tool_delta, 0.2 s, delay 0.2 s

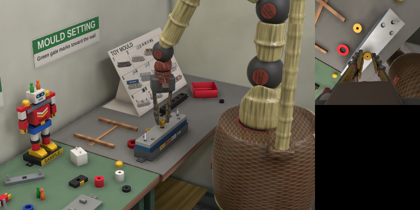R 21 901 1852, 0 100 0, 99 0 17, 27. Base. Camera 1017, 0 42 91, 100 0 0

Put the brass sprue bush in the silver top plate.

R500501506500500499493 B500500500
